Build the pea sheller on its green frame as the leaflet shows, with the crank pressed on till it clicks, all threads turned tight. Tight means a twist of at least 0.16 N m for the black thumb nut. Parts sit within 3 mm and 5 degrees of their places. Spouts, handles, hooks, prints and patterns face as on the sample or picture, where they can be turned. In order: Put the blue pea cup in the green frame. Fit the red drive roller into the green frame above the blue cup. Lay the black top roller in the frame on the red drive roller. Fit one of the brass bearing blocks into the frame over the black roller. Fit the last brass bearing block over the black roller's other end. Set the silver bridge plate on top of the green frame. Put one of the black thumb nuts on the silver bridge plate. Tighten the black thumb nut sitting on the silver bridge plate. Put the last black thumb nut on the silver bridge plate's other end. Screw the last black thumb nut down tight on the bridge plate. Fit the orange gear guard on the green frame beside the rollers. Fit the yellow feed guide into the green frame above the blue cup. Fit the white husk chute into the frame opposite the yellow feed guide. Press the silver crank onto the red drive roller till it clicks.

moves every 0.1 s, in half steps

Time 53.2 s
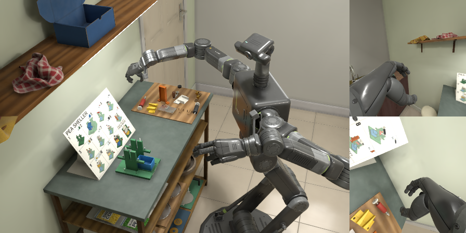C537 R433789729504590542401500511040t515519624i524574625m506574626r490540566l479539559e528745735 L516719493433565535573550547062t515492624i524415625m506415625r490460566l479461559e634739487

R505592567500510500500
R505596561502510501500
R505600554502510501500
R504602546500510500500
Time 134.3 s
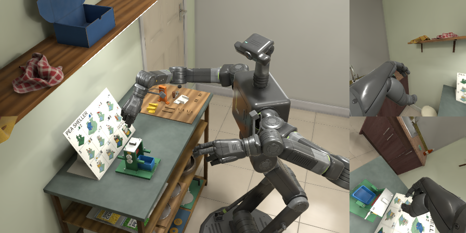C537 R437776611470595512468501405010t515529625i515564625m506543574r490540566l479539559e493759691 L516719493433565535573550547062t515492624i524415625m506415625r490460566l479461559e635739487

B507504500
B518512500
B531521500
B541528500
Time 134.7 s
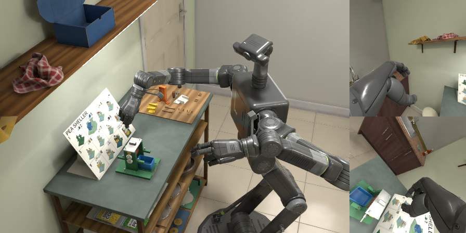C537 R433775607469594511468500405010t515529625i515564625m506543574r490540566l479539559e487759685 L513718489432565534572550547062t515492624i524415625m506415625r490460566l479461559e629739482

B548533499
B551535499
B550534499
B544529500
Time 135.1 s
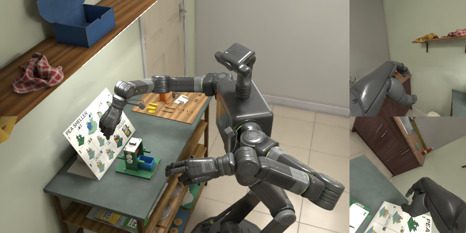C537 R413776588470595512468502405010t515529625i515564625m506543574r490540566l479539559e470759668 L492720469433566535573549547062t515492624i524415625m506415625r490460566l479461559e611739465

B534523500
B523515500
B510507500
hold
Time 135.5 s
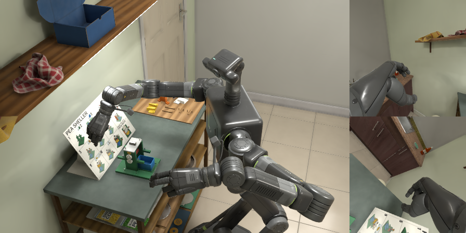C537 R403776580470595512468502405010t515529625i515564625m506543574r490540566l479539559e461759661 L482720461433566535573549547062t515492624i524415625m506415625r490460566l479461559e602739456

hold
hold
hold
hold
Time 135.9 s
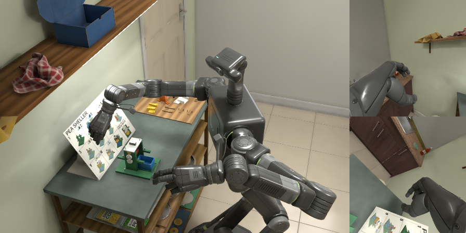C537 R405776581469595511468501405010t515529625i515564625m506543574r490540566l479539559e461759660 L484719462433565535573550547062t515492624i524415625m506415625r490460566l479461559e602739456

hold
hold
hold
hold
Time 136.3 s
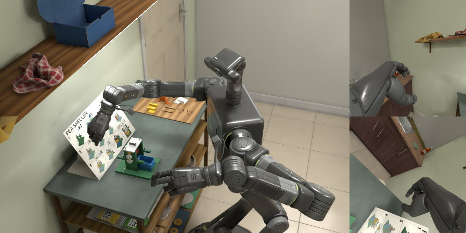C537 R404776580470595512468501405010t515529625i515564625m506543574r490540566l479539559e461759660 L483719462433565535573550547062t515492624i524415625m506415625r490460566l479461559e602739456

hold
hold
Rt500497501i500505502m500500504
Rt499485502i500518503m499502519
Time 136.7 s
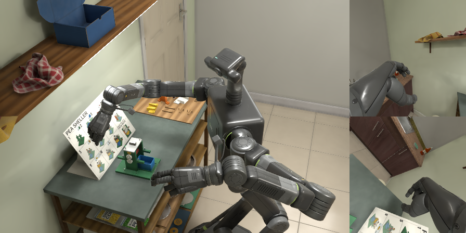C537 R404776580470595512468501405010t515529625i515565625m506543574r490540566l479539559e461759660 L483719462433565535573550547062t515492624i524415625m506415625r490460566l479461559e602739456

Rt500471501i502529501m499522541
Rt500465498i505532498m499547546
Rt501473496i504523496m501558529
Ri506512497m501537509
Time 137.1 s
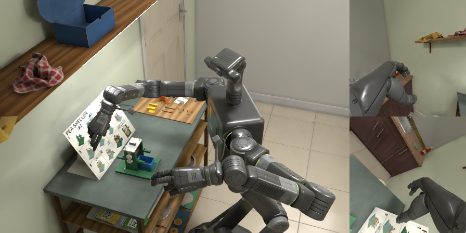C537 R404776580470595512468501405085t515493625i519601625m505586626r490540566l479539559e461759660 L483719462433565535573550547062t515492624i524415625m506415625r490460566l479461559e602739456

Rm501520500
hold
hold
hold
hold
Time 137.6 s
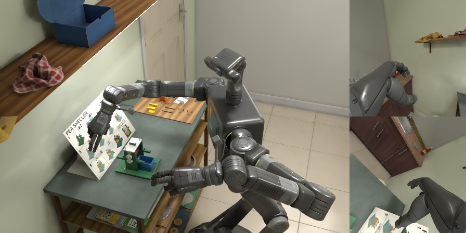C537 R404776580470595512468501405096t515488623i523606624m506606626r490540566l479539559e461759660 L483719462433565535573550547062t515492624i524415625m506415625r490460566l479461559e602739456

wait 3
R503488505t500506501i500496501m501499499
R507474511t500513501i500488501m501493499
R516460529t500517501i500484501m500489500
R525456551t499514500i500487500m500488500
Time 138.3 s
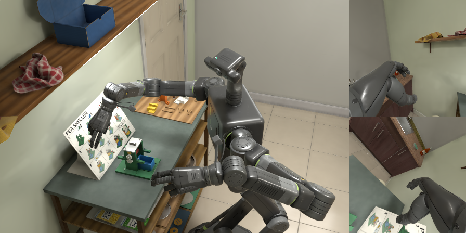C537 R406772582470595512468501405081t516500624i523594625m507599625r490540566l479539559e461757661 L483719462433565535573550547062t515492624i524415625m506415625r490460566l479461559e602739456

R535458577t499514500i500488500m500488500
R542466594t500513500i500488500m500488500
R545476606t500511500i500488500m500488500
R546484608t500504500i500495500m500488500
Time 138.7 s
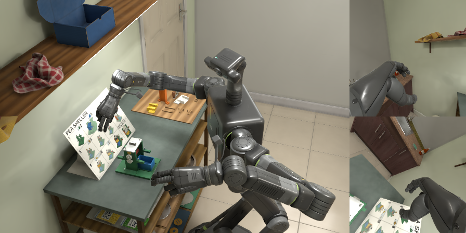C537 R412766596469594511468501405053t515515624i523580625m506586625r490540566l479539559e467756675 L483719462433565535573550547062t515492624i524415625m506415625r490460566l479461559e602739456

R547490611t500502500i500496500m500495500
R547494611t500502500m500495500
R545500610501504498500t500503500i500497500m500498500
R543502610501508498500t501515497i500492499m500492498r500500498l500501498
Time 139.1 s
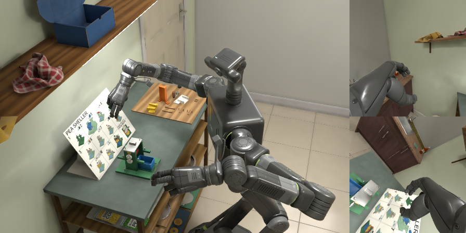C537 R422764617469594511468501405042t515519624i523575625m506576625r490540566l479539559e481756693 L484719462433565535573550547062t515492624i524415625m506415625r490460566l479461559e602739456

R543504611499516496500t500502500i500499500m500498500r499500500l500501500
R541504609499526496500t500497500i500502500r500500501
R541508609497538495500t500492502
R542510607497544495500t500496501m500501500
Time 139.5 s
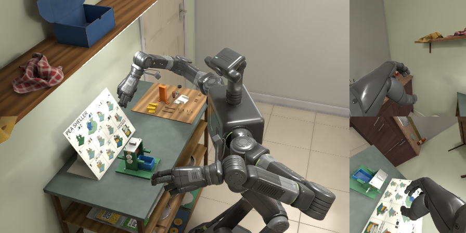C537 R432765642473595516452501412038t515521624i523574625m506574625r490540566l478540559e501752707 L484719462433565535573550547062t515492624i524415625m506415625r490460566l479461559e602739456

R541512609496546494500m500501500
R538510601496544494500
R527508577497534495500
R516506547499522497500
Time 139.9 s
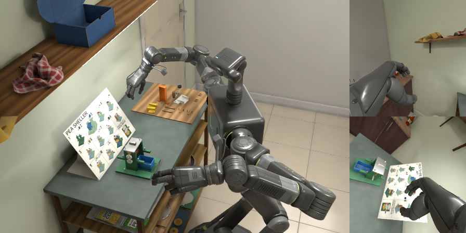C537 R440767661481596519429500429040t515519625i523574625m506574625r490540566l478540559e523743714 L484719462433565535573550547062t515492624i524415625m506415625r490460566l479461559e602739456

R507504528501514498500
R505504523501510498500
R507504523499510497500
R508504526498510499500
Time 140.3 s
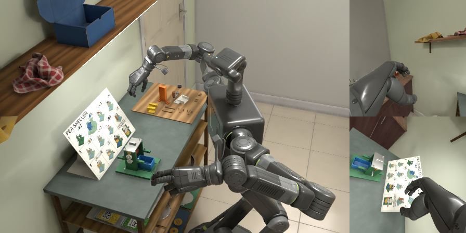C537 R442768666484597521424501435040t515519625i523574625m506574625r490540566l478540559e529740715 L483719462433565535573550547062t515492624i524415625m506415625r490460566l479461559e601739456

R511504529498512499500e542472501
R509504528498512499500e544440494
R514508541499518497500e564388479
R521512562499528497500e575354458
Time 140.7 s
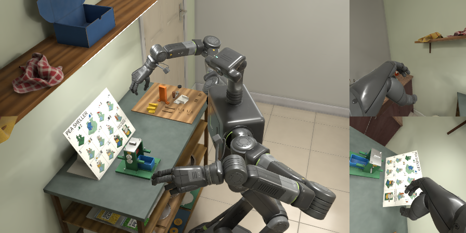C537 R445769673487597520418501443040t515519625i523574625m506574625r490540566l478540559e538728714 L484719462433565535573550547062t515492624i524415625m506415625r490460566l479461559e602739456

R531512584497536497500e577360446
R536516599494542498500e566386442
R538518608494544498500e551410443
R537522610494546498500e532426448
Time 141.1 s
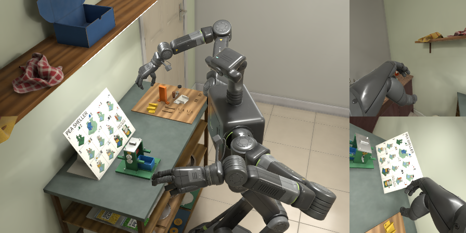C537 R453772691494598520406501467040t515519625i523574625m506574625r490540566l478540559e551704703 L484719462433565535573550547062t515492624i524415625m506415625r490460566l479461559e602739456

R538524608494546498500e518440453
R539526608496546499500e507450460
R540528606496546499500e496458467
R538528606496546501500e482462473
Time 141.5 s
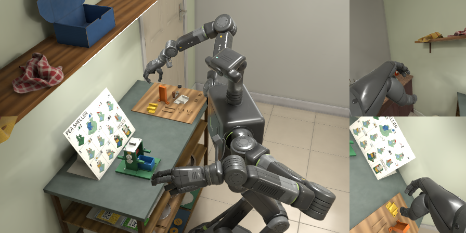C537 R460777710500598518400501494040t515519625i523574625m506574625r490540566l478540559e552694695 L484719462433565535573550547062t515492624i524415625m506415625r490460566l479461559e601739456

R538530606494546500500e468466476
R539532608494546500500e459474484
R540532606496548501500e456486492
R540534606497548501500e453494501
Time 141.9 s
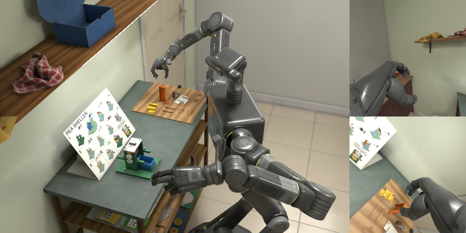C537 R469784733504599512404501529040t515519625i523574625m506574625r490540566l478540559e545690692 L484719462433565535573550547062t515492624i524415625m506415625r490460566l479461559e601739456

R539538604495550503500e451504509
R539540604495550503500e446514516
R537542603495552503500e445524519
R538544601497554503500e442530523
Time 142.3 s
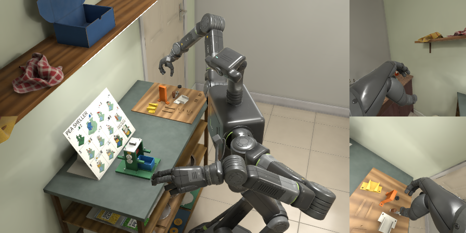C537 R477790751506600507417501556040t515519625i523574625m506574625r490540566l478540559e535692695 L484719462433565535573550547062t515492624i524415625m506415625r490460566l479461559e601739456

R536548599496556505500e437538523
R538550595496556505500e432544526
R533552589496556505500
R531552582498558506500
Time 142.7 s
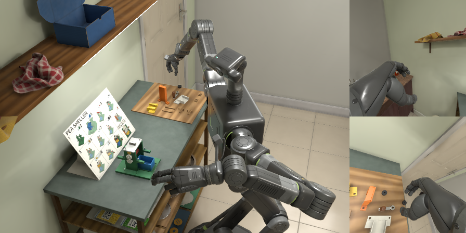C537 R485801773504600501447501585040t515519625i523574625m506574625r490540566l478540559e522701700 L484719462433565535573550547062t515492624i524415625m506415625r490460566l479461559e601739456

R529560577498556506500e423574521
R528568575500550506500e425590521
R527576570501540504500e439604526
R522580560501524503500e467606529
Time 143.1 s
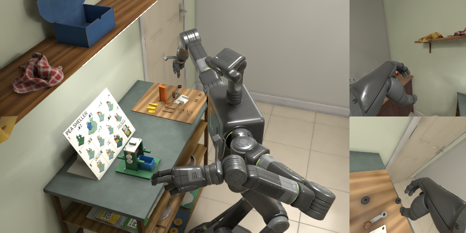C537 R491812786501600500476500597040t515519625i523574625m506574625r490540566l478540559e508717705 L484719462433565535573550547062t515492624i524415625m506415625r490460566l479461559e601739456

R517576544e491594527
R510564527e504574520
R504546512
R499532502
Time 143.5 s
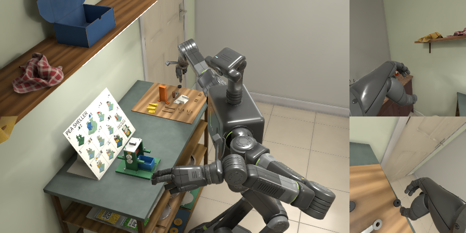C537 R494826795500600500483500598040t515519625i523574625m506574625r490540566l478540559e507733709 L484719463433565535573550547062t515492624i524415625m506415625r490460566l479461559e602739456

R498522499
hold
hold
hold
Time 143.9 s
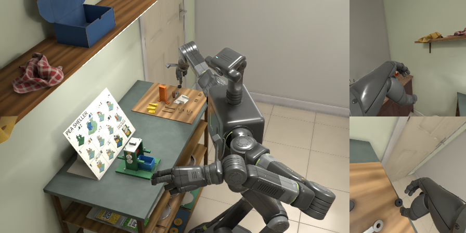C537 R494830795500600500482500598040t515519625i523574625m506574625r490540566l478540559e508736709 L484719463433565535573550547062t515492624i524415625m506415625r490460566l479461559e601739456

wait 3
R497498497
R496496492
hold
hold
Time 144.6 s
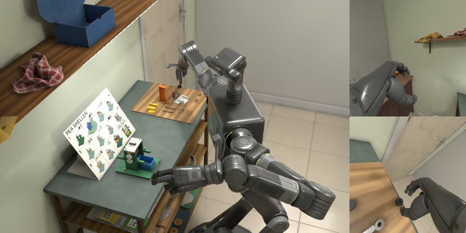C537 R494830794500600500483500598040t515519625i523574625m506574625r490540566l478540559e508735709 L484719463433565535573550547062t515492624i524415625m506415625r490460566l479461559e601739456

hold
R496506499
R494518498
R494528498
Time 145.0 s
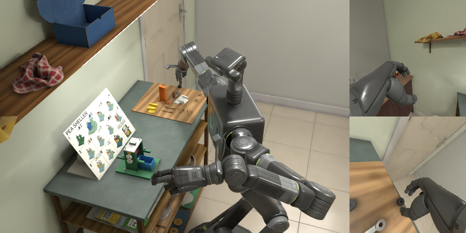C537 R494832794500600500482500598040t515519625i523574625m506574625r490540566l478540559e508736709 L484719462433565535573550547062t515492624i524415625m506415625r490460566l479461559e601739456

R494532498
R498530499
R498524499499502502500t500503500i500498500m500497500
R498516499t500504499i500499500m500499500r500500499
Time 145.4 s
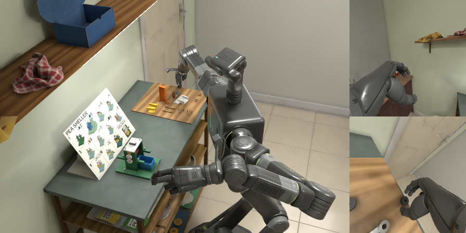C537 R493838794500600499483501599037t515521625i523573625m506573625r490540566l478540559e508741710 L484719463433565535573550547062t515492624i524415625m506415625r490460566l479461559e601739456

R498512499500500500500t500509499i500497500m500497500r500500497l501500498
Rt500501500i500501500m500499500r500499500l501499500
Rt500503500i500498500m500497500r499500500
Rt500496500i501500500m500501500r500500501
R499498497t500503500i500496500m500495500
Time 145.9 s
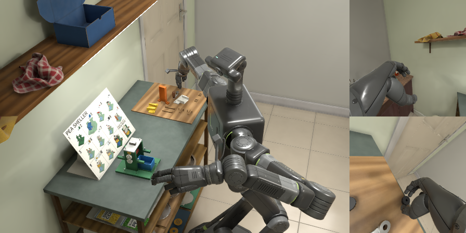C537 R493840794500600499483501599031t515525624i523572625m506571625r490540565l479539559e509743710 L484719463433565535573550547062t515492624i524415625m506415625r490460566l479461559e601739456

Ri500496500
Ri500496500m500495500
Rt500503500i500496500m500495500
Rt500503500i500496500m500495500
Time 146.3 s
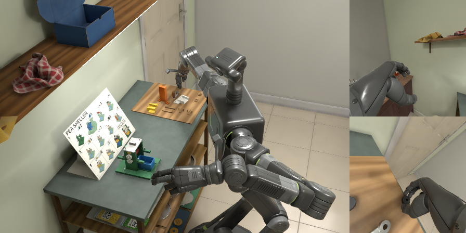C537 R493840794500600500483500599023t515528624i524567625m506565625r490540566l479539559e509743710 L484719463433565535573550547062t515492624i524415625m506415625r490460566l479461559e601739456

Rt500503500i500496500m500495500
Rt500498500i500496500m500501500
Ri500496500
Rt500499500i500495500
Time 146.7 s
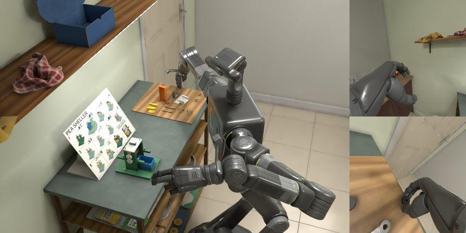C537 R493840794500600500483500599022t515526624i524562625m506564626r490540566l479539559e509743710 L484719462433565535573550547062t515492624i524415625m506415625r490460566l479461559e601739456

Rt500505499i500499499m500497499
Rt501509498i499499499m500495498r500501498l500501498
Rt501508499i499500500m500496499r500500497l500500497
Ri499498499
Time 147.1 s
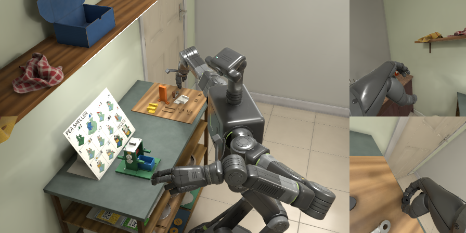C537 R493840794500600499483500599019t515528624i524562625m506563625r490540565l479539558e509743710 L484719462433565535573550547062t515492624i524415625m506415625r490460566l479461559e601739456

Ri500496499m500496499r500500497l500500498
Rt500507498r500500497l501501498
Rl501501498
Ri499497499r500500497l501501498
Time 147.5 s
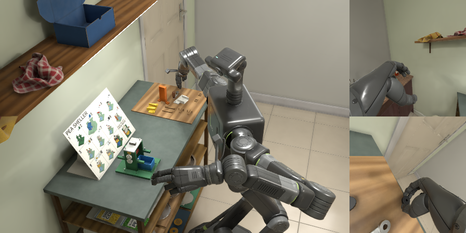C537 R493840794500600500483500599019t515528624i524562625m507563625r490540561l479540555e509743710 L484719462433565535573550547062t515492624i524415625m506415625r490460566l479461559e601739456

R498496499l500500498
R496486499
R497472497r500501498l500501498
R494448492
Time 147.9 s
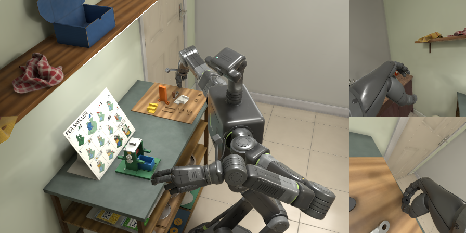C537 R493838794500600500483500598019t515528624i523562625m507563625r490540558l479540553e508741710 L484719463433565535573550547062t515492624i524415625m506415625r490460566l479461559e601739456

R493428483
R484412461500496500500r499501499
R479410438500490500500t501508498m499495498l500501500
R474418421500478500500t501509498i500496499r499501499e524384472
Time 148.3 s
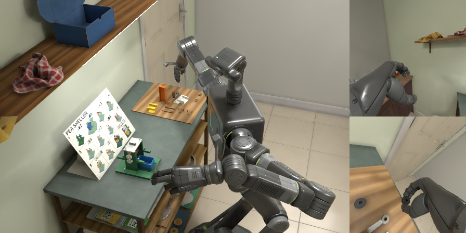C537 R491823788500600500480500598019t515529624i523562625m506563625r490542557l479541552e507724706 L484719463433565535573550547062t515492624i524415625m506415625r490460566l479461559e602739456

R474430415500466500500t501511498i499495499m499494498r500502499e550396477
R470442408498460499500m500494498l500500499e570410481
R466448400498458499500t501511497
R462450394498458499500
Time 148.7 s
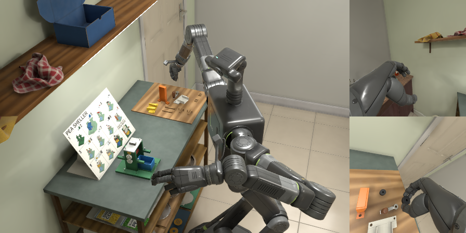C537 R486811771500600500457500590018t515529624i523562625m506563625r490543556l478542551e519705702 L484719462433565535573550547062t515492624i524415625m506415625r490460566l479461559e602739456

R461454392500458500500
R459460391500460500500
R459462389500462500500
R459466389498464499500
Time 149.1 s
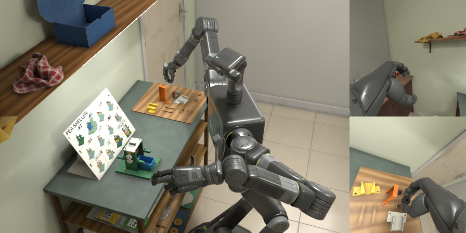C537 R478803750500600500435499576018t515529624i523562625m506563625r490543556l478542551e531695697 L484719462433565535573550547062t515492624i524415625m506415625r490460566l479461559e601739456

R461468390498466499500
R459470389498466499500
R459472389498468499500t501509498
R461474390498468499500t501510498
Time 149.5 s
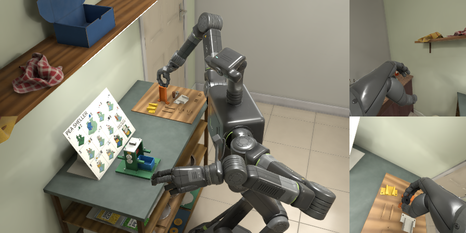C537 R472797731500600500421500561018t515529624i523562625m506563625r490543556l478542551e534688691 L484719462433565535573550547062t515492624i524415625m506415625r490460566l479461559e601739456

R459476389500468500500t500509498
R460478387500468500500t500511498
R460482387498468499500t500509498i500496499
R462482388497468501500t501508498i500497499m500495498
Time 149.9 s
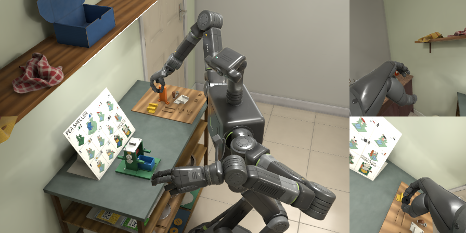C537 R463792706500600500409500540018t515529625i523561625m506562625r490543556l478542551e532684686 L484719462433565535573550547062t515492624i524415625m506415625r490460566l479461559e602739456

R459484389497468501500t501510497i500496499
R461484390500468500500t501508498i500497499
R460486387500468500500
R460488387500468500500t501510498
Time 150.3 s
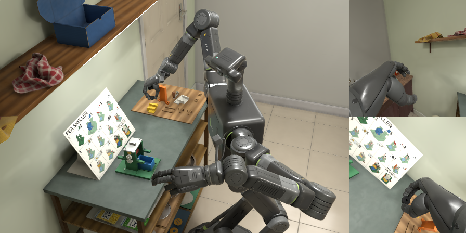C537 R456789684500600501402500520018t515529624i524561625m506562625r490543556l478542551e528681682 L484719462433565535573550547062t515492624i524415625m506415625r490460566l479461559e602739456

R459490389497468501500t501511497i499496499m500494498
R461492390498468499500
R459492389497468501500e458502486
R461494390498466499500i499495498m499493497e455508489
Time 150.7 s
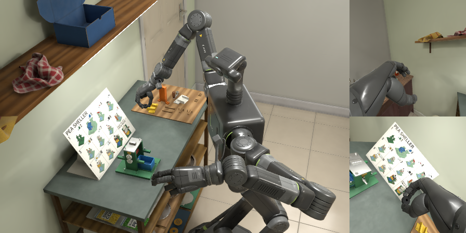C537 R448788662500600500400500498018t515529624i524562625m507563625r490543556l478542551e519679677 L484719462433565535573550547062t515492624i524415625m506415625r490460566l479461559e602739456

R459498389497464501500e451512494
R459500389499464502500e442514489
R459502391499462502500e438518490
R459504389498460499500e436524489
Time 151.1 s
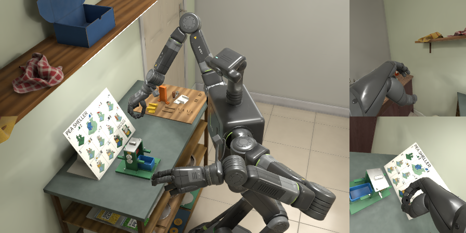C537 R441788640500600501404500473018t515529624i524561625m506562625r490543556l478542551e508681674 L484719462433565535573550547062t515492624i524415625m506415625r490460566l479461559e602739456

R459508389498458499500e432530490
R461514392497454501500e426538488
R460518394499452502500e422546488
R461526402499458502500e422556493
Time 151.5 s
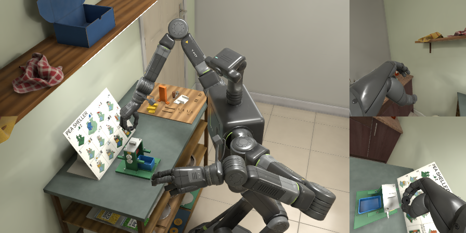C537 R434790618500600500416500445018t515529624i524561625m506562625r490543556l478542551e493688670 L484719462433565535573550547062t515492624i524415625m506415625r490460566l479461559e602739456

R465532415498470499500e427564498
R474536439498484499500e440562503
R481536462e454560512
R489530484497498501500e471548518
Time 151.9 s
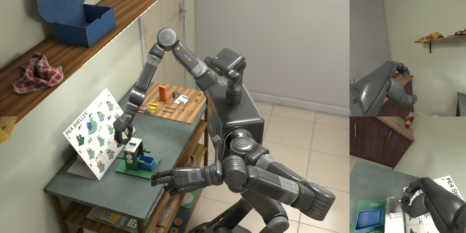C537 R429797604501600500425501434018t515529624i524561625m506562625r490543556l478542551e481699670 L483719462433565535573550547062t515492624i524415625m506415625r490460566l479461559e602739456

R493522496t501508498i499498499m500495498e483538520
R497512501
hold
Rt500508498l500500501
